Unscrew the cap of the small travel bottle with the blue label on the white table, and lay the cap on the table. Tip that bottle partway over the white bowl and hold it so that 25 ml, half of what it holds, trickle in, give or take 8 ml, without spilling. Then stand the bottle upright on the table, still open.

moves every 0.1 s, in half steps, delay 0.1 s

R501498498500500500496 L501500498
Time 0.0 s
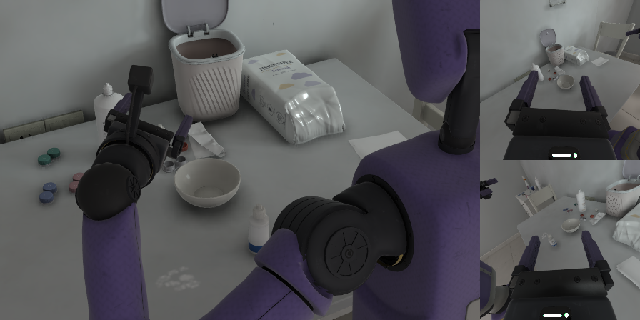C536 R573644506401507510511520597068e636668455 L477620444518507598594529481068e482654357

R493492493506500492500 L506516502494502498500
R480482486512498479489 L515540506482506497500
R470470479517496468500 L522562510470510494500
R464462475523494460494 L526578516464512492500
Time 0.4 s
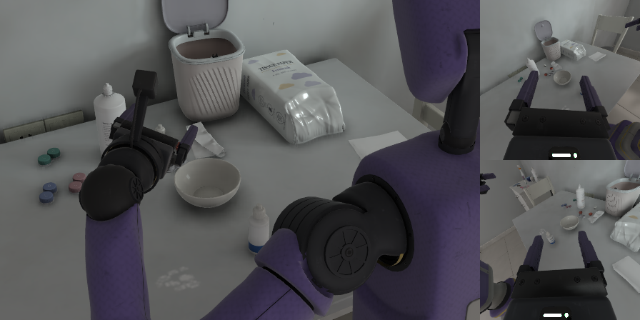C536 R570641504402517510512512598057e638665457 L479627445521516596593526475068e483653357

R462464474525494457500 L527584514464514492500
R464470475523496460500 L528580512467514492500
R468472475521496463494e489432544 L527576514469512493500
R465476473521496463500e452466559 L531580519476512493500
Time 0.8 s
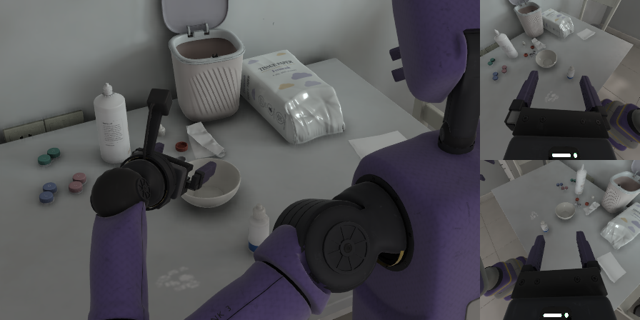C536 R561634499412545512509492599045e642646466 L485645449533538587591511461068e480649357

R456478472523496460496 L535584527484512489500
R453480472522496462500 L535578530496510488500
R456482472520496465500 L535566530508508489500e475468529
R464484475518496471497 L531556529514504490500e476476534
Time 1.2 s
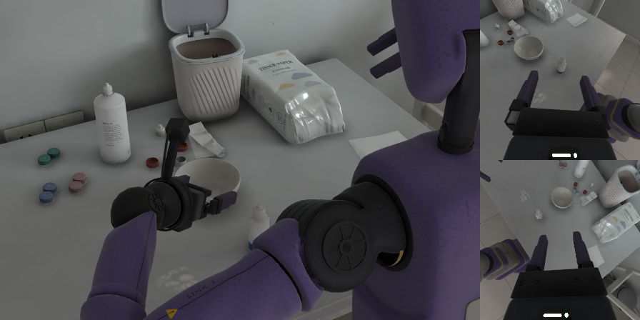C536 R552630494428567518501474597041e628638480 L493663456543542580588500452068e476644361

R470488479514496476500 L520548524515500493500e491520530
R474490482512496479500 L520540521515500493500e510564521
R477490484513498482500 L524536522515502493500
R480492483511498484500e464462506 L524532522515504493500
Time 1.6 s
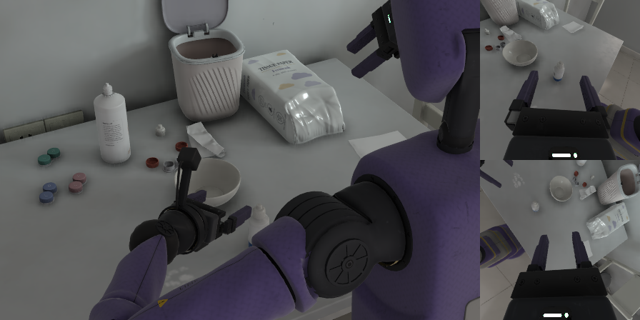C536 R544628490442577525493464593038e613630486 L498674462547530583587499451068e474648367

R488494489507498490500e482472502 L517520514
R498496496502500497497e494492501 L509506504504500498500
R504498498500500500497
R504500498 L501498498
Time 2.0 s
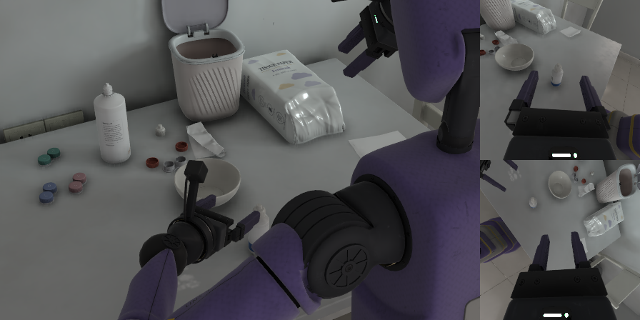C536 R542627488447580528490461592035e608625487 L501678465549524584586499450068e478659369

hold
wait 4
R504498498 L503498495
L503496495
R502498497
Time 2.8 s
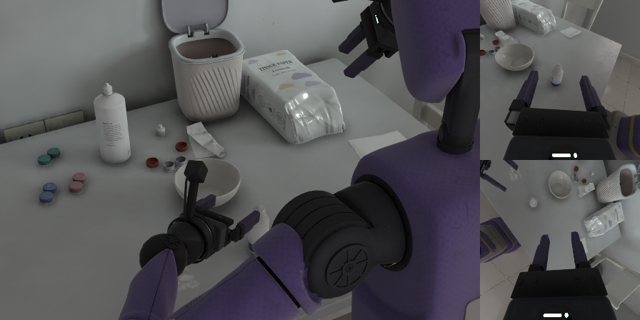C536 R542627488447580528490461592035e608625487 L501678465549524584586500450068e478658369

hold
hold
hold
R503506500e499508502 L501508498e502512504
R503522500e498524503 L501522498e502530504
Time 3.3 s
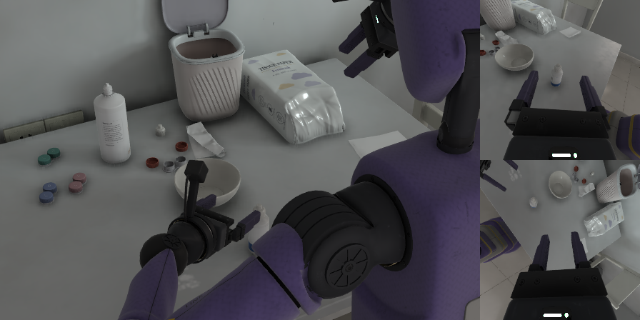C536 R542627488447580528490461592035e608625487 L501677465549524584586500450068e478658369

R503540500e497542505 L501538498e502546504
R502548501498500499500e495550507 L501548498e505554503
R501550498e498550506 L502552497e508556503
R502546497e498548506 L502544497e505550503
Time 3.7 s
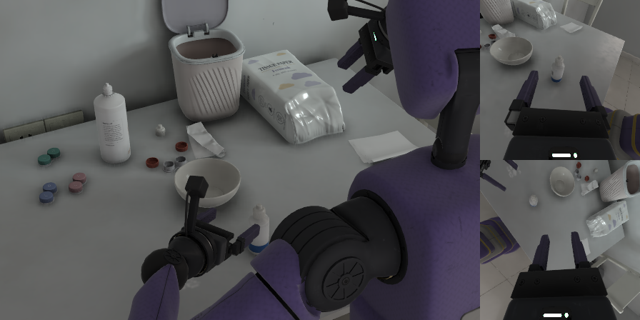C536 R542635489447580527489462592035e608633488 L501686465549524584586499450068e479667369

R502538497e495542507 L502536497e499544504
R502528497e493536507 L501528498e495538504
R504514498502500501500e492524504 Le495526504
hold
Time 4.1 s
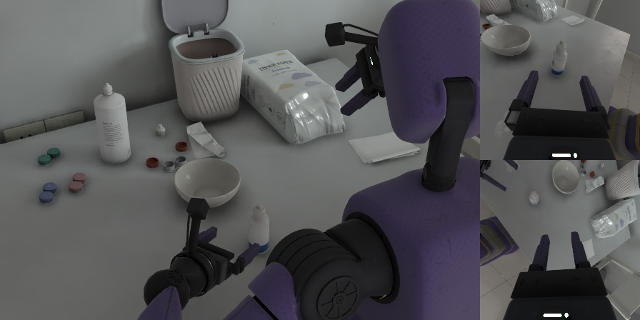C536 R542645488447580527489462592035e607643490 L501695465549524584587499450068e479678369

R502498497
hold
hold
L513520516
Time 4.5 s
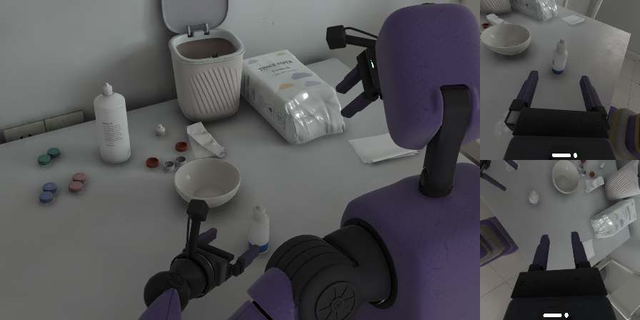C536 R542645488447580528490461592035e607643490 L501695465549524584586500450068e479678369

L524540536
L528544547500500503500
L530540548500500503491
L531528546
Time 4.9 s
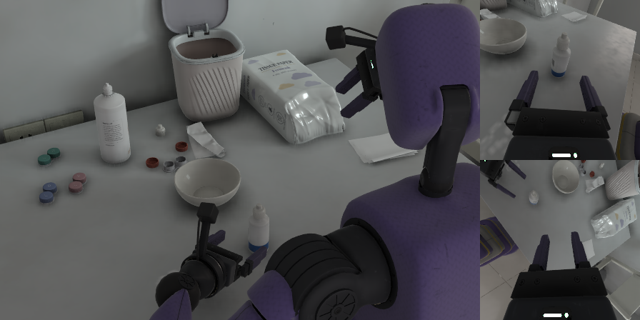C536 R542645488447580528490461592035e607643490 L505702472549524584586500450068e481684376

L529516542499500502486
L524508536
L518504530
L511502515
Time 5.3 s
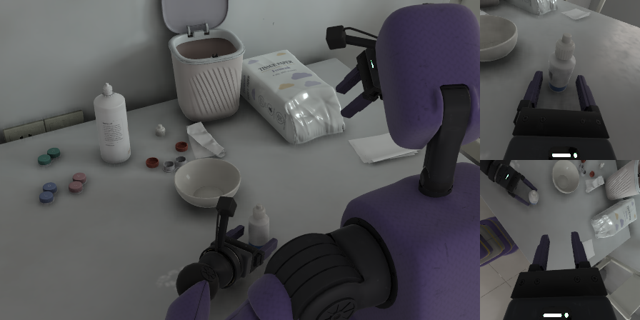C536 R542645488447580528490461592035e607643490 L511707482549524584586500449054e483690387

hold
hold
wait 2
L500500500
hold
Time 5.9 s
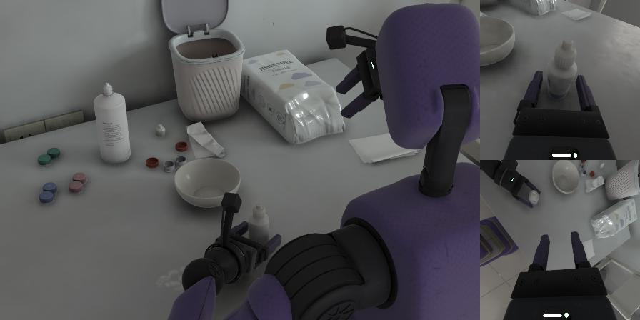C536 R542645488447580528490461592035e607643490 L512707483549525584586501450054e483690388

hold
hold
L501498498500500500495
hold
hold
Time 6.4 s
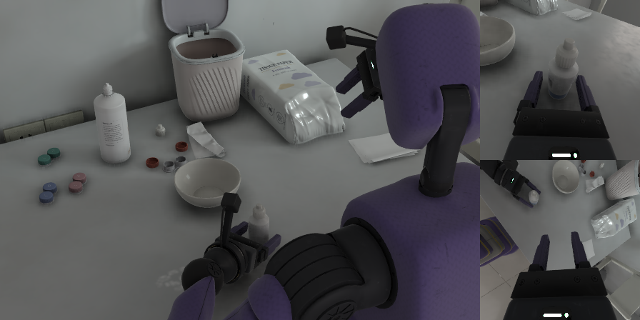C536 R542645488447580528490461592035e607643490 L512707484549525584586500450049e484691388

L501498498500500500495
hold
L501498498500500500495
hold
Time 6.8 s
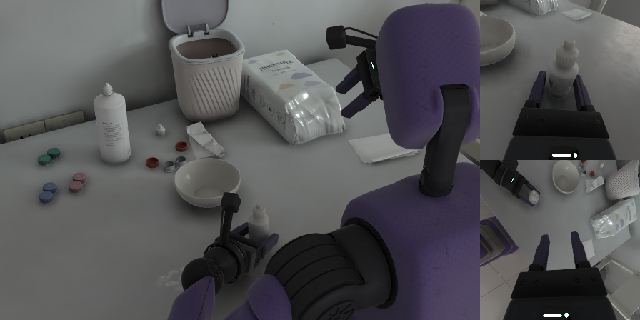C536 R542645488447580528490461592035e607643490 L512707484549525584586500450039e484691388

L501498498500500500495
hold
L501498498500500500495
hold
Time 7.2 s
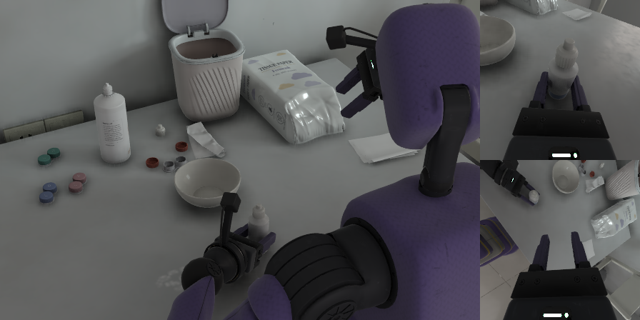C536 R542645488447580528490461592035e607643490 L512707484549525584586500450035e484691388

hold
R500498497492512504500e506494499 L501486498502498501500
R498500496478532511500e511488498 L503464500503498502500
R497502498466550518500 L504440501505496503500
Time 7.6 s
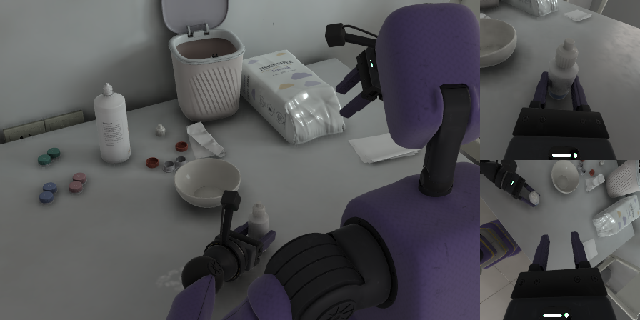C536 R542645488447580528497466594035e608642490 L512705484548525584587501450035e483690388

R496504499458564522500 L505422506507492507500
R495504497454570524500 L509422511511490512500e513512516
R495504497451572524500 L513432516516486516500e543542523
R492504497451574524500 L513446516519480518500e559554527
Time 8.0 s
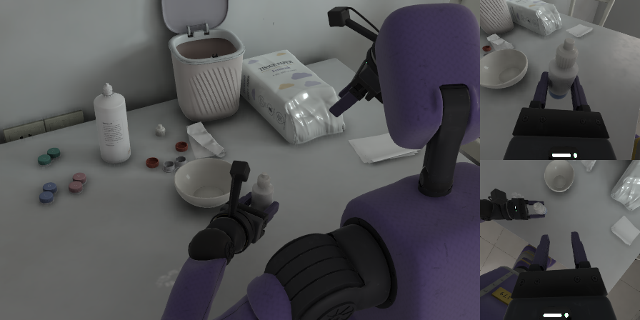C536 R541646488447580528546500589035e608641490 L513690486541522588589511456035e481689389

R490506498451574524500 L510456517518478520500e567552530
R488506496450574526500 L509462519518478520500e569546534
R488506496452574527500 L509466519520478521500e572538533
R488508496453574526500 L510470517518480520500e573532532
